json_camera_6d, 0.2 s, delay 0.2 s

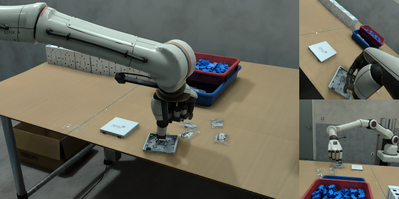R 35 96 980, -6 90 43, 19 -42 89, 0, tips 24 57 154, 27 75 156, 9 63 92, -14 59 82, -31 59 74. Camera 529, -2 -91 -42
{"arm": {"position": [0.035, 0.096, 0.980], "rotation": [-0.980, -0.132, 0.148, 0.190, -0.416, 0.889], "gripper": 0.000, "thumb": [0.024, 0.057, 0.154], "index": [0.027, 0.075, 0.156], "middle": [0.009, 0.063, 0.092], "ring": [-0.014, 0.059, 0.082], "little": [-0.031, 0.059, 0.074]}}

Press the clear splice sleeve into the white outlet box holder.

{"arm": {"position": [0.036, 0.099, 0.981], "rotation": [-0.980, -0.127, 0.151, 0.190, -0.406, 0.894], "gripper": 0.000, "thumb": [0.025, 0.059, 0.153], "index": [0.026, 0.073, 0.155], "middle": [0.009, 0.063, 0.092], "ring": [-0.015, 0.060, 0.082], "little": [-0.030, 0.059, 0.075]}}
